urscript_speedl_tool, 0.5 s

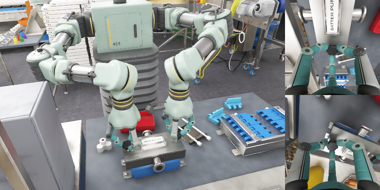R -69 469 477, 0 100 0, 100 0 9, 27, tips 0 -22 145, 18 11 145, -20 10 146. L 95 469 513, 0 100 1, -68 0 73, 27, tips 0 21 146, 20 -10 146, -18 -11 146. Base. Camera 590, -2 52 85, 100 4 0

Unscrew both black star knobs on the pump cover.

speedl(in_tool([-0.001, -0.001, 0.000, 0.01, 0.00, -2.20]), a=5) # right
rq_move(234) # right
set_thumb([0.000, 0.003, -0.002]) # right
set_index([-0.002, -0.001, -0.001]) # right
set_middle([0.004, -0.001, -0.004]) # right
speedl(in_tool([0.001, 0.001, -0.001, 0.01, 0.01, -2.20]), a=5) # left
rq_move(233) # left
set_thumb([0.000, -0.007, -0.005]) # left
set_index([-0.011, 0.003, -0.006]) # left
set_middle([0.008, 0.007, -0.006]) # left
set_base([0.000, 0.000, 0.000])
